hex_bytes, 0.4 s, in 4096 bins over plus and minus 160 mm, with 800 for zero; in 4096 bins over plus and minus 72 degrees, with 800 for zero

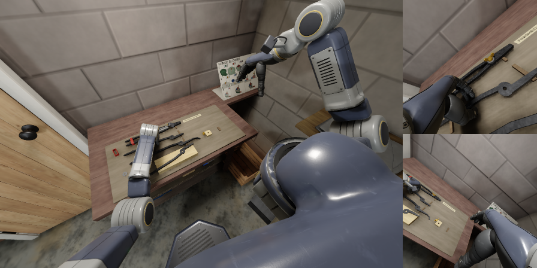R 181 274 462, 0 100 0, -51 0 86, 96, tips 15 -12 123, 21 106 124, 4 106 125, -13 107 122, -28 104 102. L -262 638 471, 0 100 0, 50 0 -87, 21, tips 15 -29 124, 24 -64 126, 7 -65 125, -10 -40 66, -21 -39 59. Base. Camera 668, 0 77 64, 100 0 0

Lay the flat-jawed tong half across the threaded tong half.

8008008008008008000008008008008008008008008008008008008008008008007FF808801800800800EA98017B380080286D7F680085B801800800800800800800800800800
